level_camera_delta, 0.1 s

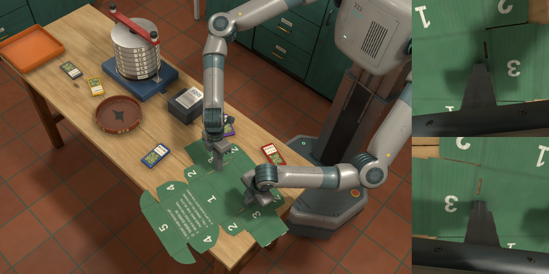R 85 1403 891, 12 98 -18, 57 -22 -79, 0. L 192 1403 737, -12 98 16, 56 20 -80, 0. Base. Camera 1420, 2 80 59, 100 -2 0

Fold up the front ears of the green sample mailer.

R494506511501497501501 L501505513501497500500 B500500500
